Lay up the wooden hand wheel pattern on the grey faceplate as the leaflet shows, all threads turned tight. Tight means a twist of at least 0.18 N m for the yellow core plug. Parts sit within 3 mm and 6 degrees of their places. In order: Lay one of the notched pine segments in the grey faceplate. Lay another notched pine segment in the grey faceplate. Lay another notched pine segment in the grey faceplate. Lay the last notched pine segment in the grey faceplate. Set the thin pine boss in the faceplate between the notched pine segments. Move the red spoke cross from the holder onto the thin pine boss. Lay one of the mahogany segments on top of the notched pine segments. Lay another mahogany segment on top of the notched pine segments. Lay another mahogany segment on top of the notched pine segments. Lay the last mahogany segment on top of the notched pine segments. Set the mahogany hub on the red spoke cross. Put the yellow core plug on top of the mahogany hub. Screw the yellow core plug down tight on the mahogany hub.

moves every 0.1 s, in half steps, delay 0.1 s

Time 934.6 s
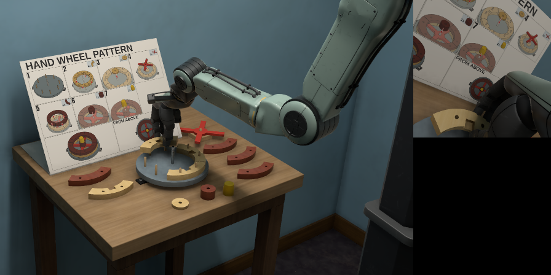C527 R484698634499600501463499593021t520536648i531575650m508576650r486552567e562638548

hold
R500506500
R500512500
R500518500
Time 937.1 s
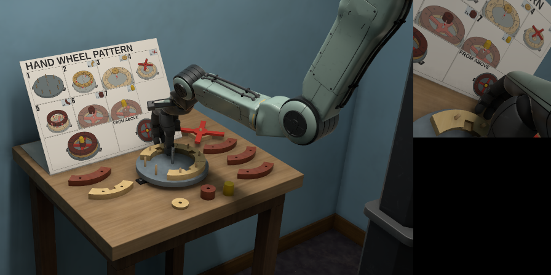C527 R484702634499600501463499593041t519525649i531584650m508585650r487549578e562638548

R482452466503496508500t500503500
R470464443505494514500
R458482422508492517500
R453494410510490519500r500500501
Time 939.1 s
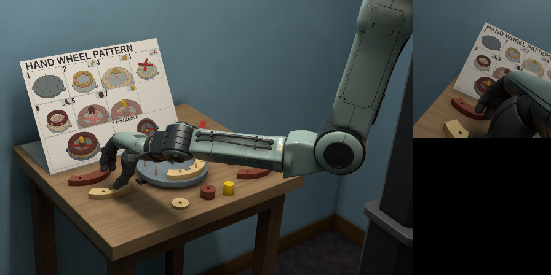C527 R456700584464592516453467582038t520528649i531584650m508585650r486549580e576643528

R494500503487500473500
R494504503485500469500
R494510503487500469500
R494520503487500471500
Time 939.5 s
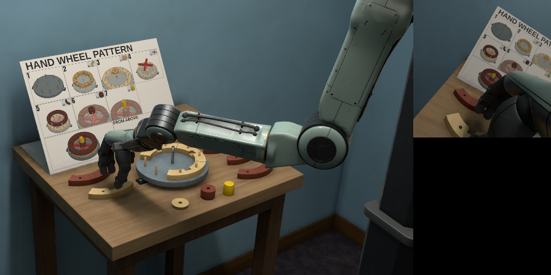C527 R456700585483598508448485584038t520528649i531584650m508585650r486549580e568641531

R494528503487500475500
R498530502492500483500
R500530502497500490500t500503500i500497500m500498500
R500524500t500506500i500493500m500495500
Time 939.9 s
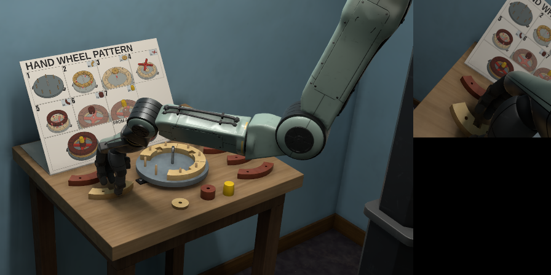C527 R456707585500600500446499584038t520528649i531584650m508585650r486549580e558639535

R500514500m500495500
Rt500506500i500493500m500495500
Rt500500499i500498500m500495500
Rm500495500
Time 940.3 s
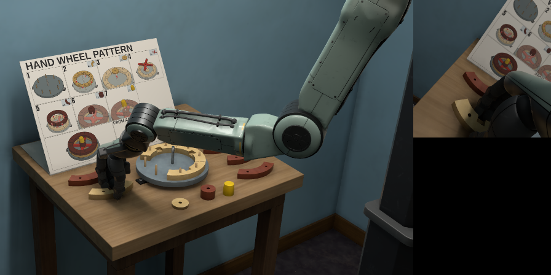C527 R456710585500600500446500584027t520533649i531578651m508580650r486549580e556638535

Rt500508498i499494498m500498499r500500499
Rt502522495i498489497m500494497r500500497
Rt503532490i498485495m499489495r500500496
R500500500t504533489i498483494m499486494
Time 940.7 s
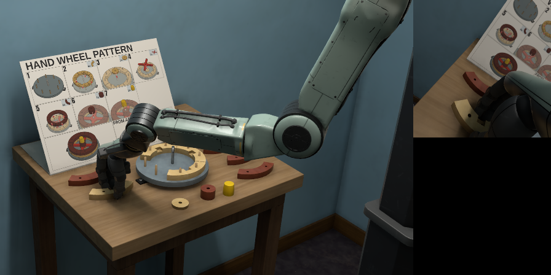C527 R456710585500600500446500584024t519534648i531576650m508578650r486549578e556638535

Ri497482494r500500497
R500498500i497482494r500500497
R500488500r500500497
R500476500m499486494r500501497
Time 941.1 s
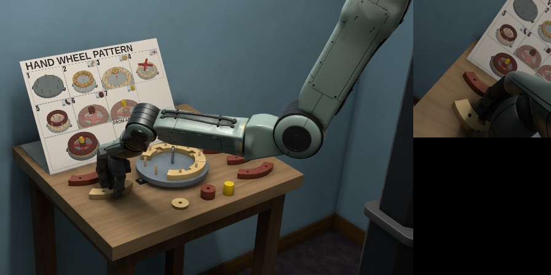C527 R456709585500600500446500584023t519535649i531576650m508578650r487549574e556638535

R504454504500506500500r500501497
R507438507500514500500
R509442511500522500500r500501497
R514458515500530500500
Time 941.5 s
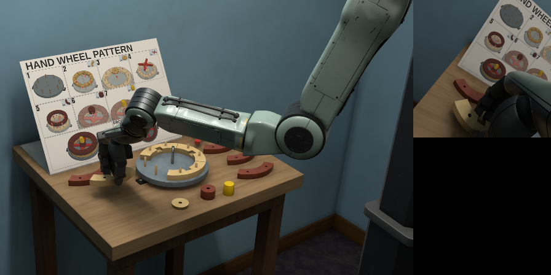C527 R457699586500600500453499588023t519535649i531576650m508578649r486550571e557639535

R516478516500534500500
R518494518498536498500r500501498
R518500518500538498500
R518498518500536498500
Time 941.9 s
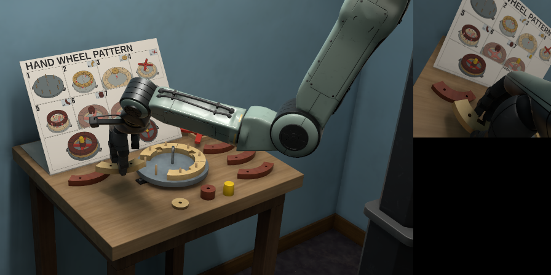C527 R461695589499600500478500597023t519535649i531576650m508578649r486551568e555638535

R518498516500536500500
R518500518500538500500
R516500518500536498500
R518500518500536498500
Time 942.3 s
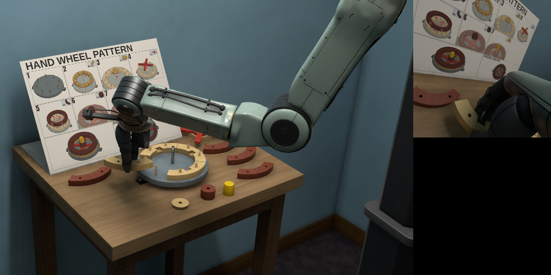C527 R464695593499600500506500600023t519535649i531576650m508578649r486552567e550636537

R518500518500536498500
R518498518500536498500
R518498518500536500500
R518500518502536500500
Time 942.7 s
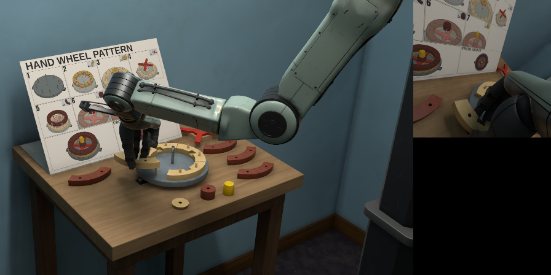C527 R468695597500600500534501594023t519535649i531576650m508578649r486552567e544633539

R518500516500536498500
R518500516500536498500
R516498518500536500500
R518500518500536500500
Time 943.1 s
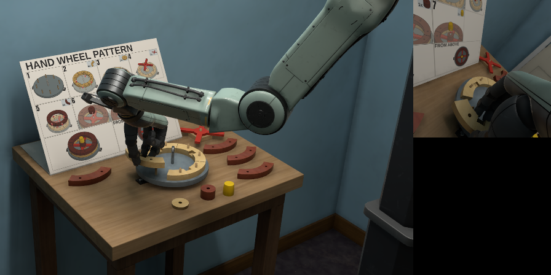C527 R472695601500600500559500581023t519535649i531576650m508578649r486552567e539630543

R518500516500534498500
R516498515500530498500
R509498511500522500500
R505500508500514500500
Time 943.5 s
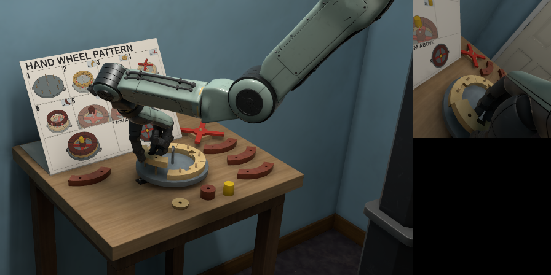C527 R476695605500600500577500564023t519535649i531576650m508578649r486552567e534626547

R504500504
hold
hold
hold
R500500500500502500500
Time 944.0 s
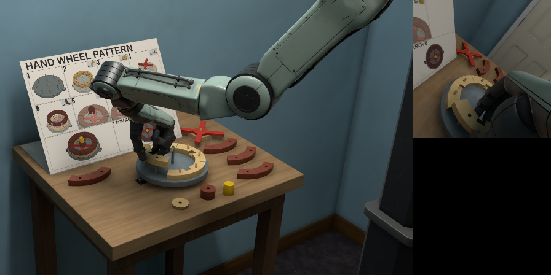C527 R476695606500600500579500561023t519535649i531576650m508578649r486552567e533625549

R498500500500506500500
R498502500500506500500
R500506500500504500500
R502514498
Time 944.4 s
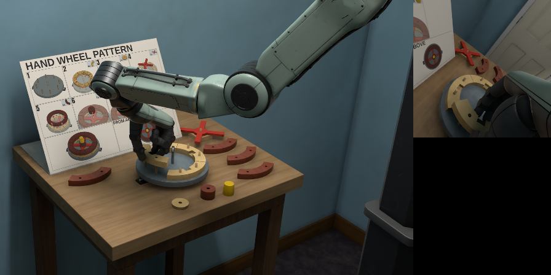C527 R476695606500600501581500558023t519535649i531576650m508578649r486552567e531624549

R500520498
R500522500
R500522500
R500522500
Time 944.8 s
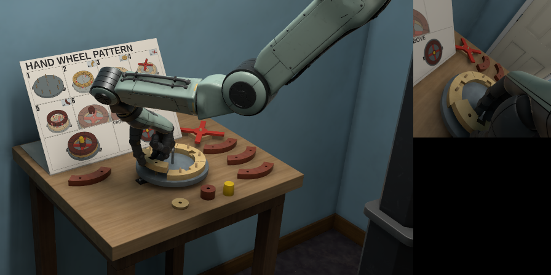C527 R476699605500600500582500558023t519535649i531576650m508578649r486552567e530623550

R500518500
R500512500
R500508500
R500504500
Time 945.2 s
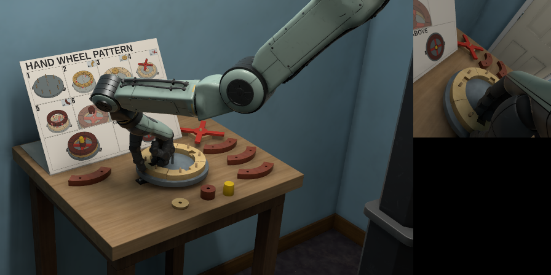C527 R476703605500600500582500558023t519535649i531576650m508578649r486552567e529622550

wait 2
Rt502516495i499491497m500493497
R500500500t500501500i500499500m500499500
Rt500499500i500501500m500501500
hold
R500500500t500500499i500501500m500501500
Rt500499500i500501500m500501500
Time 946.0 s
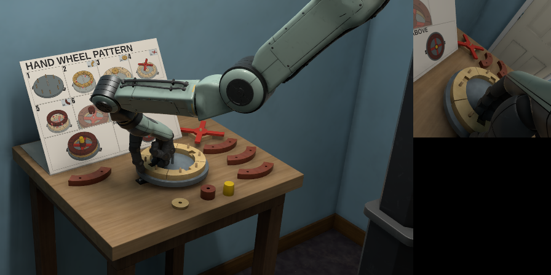C527 R476703605500600500582500558028t519532649i531578650m508580650r486552567e529622550

Rt500496500i500505500m500505500r500500501
Rt501494500i500508499m500507500r500498506
Rt501496500i500505500m500505500r500497508
Ri500502500m500501500r500497508
R500498500t500501500m500498500r500499506
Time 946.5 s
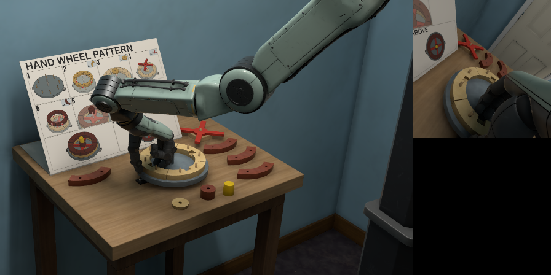C527 R476703605500600500582500558039t520527649i531585650m508586650r487549574e529622550

R500488500r500500504
R502476500502500502500m500499500r500500503
R506460495502498504500
R509448489505496506500
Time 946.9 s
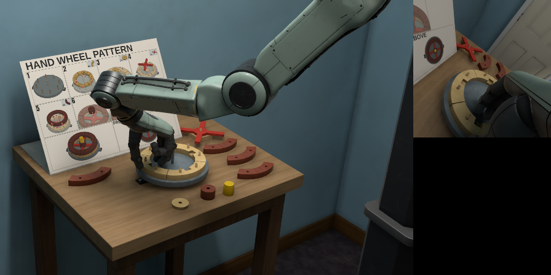C527 R476699605499600501581500558037t520528649i531585650m508584650r487548579e531623550

R512448483507492509500
R516456478509490511500
R520460476509488511500
R523466472512486515500
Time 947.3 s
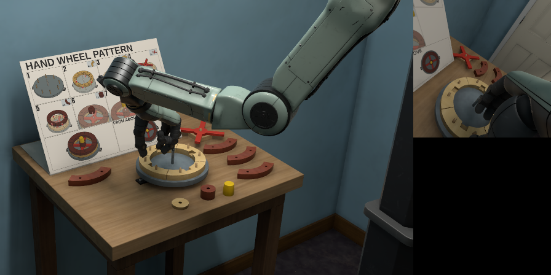C527 R479688602491599507577503563037t520528649i531585650m508584650r487548580e541631544

R529480465516482518500
R532492461520482520500
R530498461520482520500
R525500467516484516500
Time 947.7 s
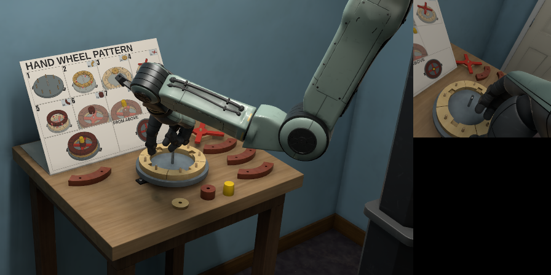C527 R485684594476596517568504573037t520528649i531585650m508584650r487548580e559639534

R518502480511490511500
R509502489507494505500
R502502496502498502500
hold
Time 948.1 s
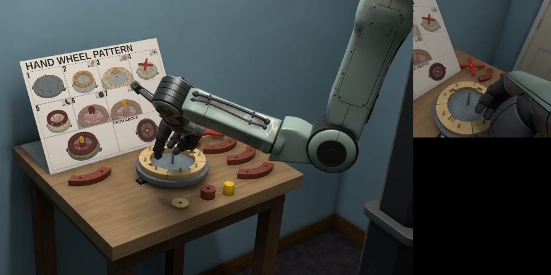C527 R488684591468592521562503578037t520528649i531585650m508584650r487548580e572642529

hold
hold
Rt500499500i500501500
Rt499491502i498510502m499490494
Rt500477502i496522502m498478477
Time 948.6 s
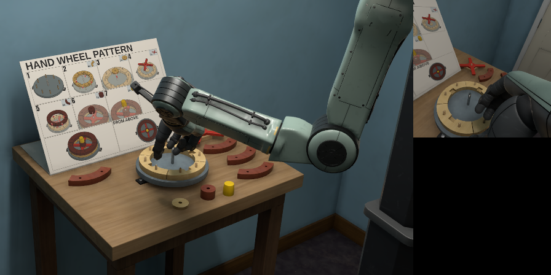C527 R488684590468592521562504578038t519528649i531585650m508584650r487548580e572642529

Rt500466500i494530500m499470455
Rt501472498i492525497m501481455
Rt500481497i493519496m501491470
Ri495510497m501499485
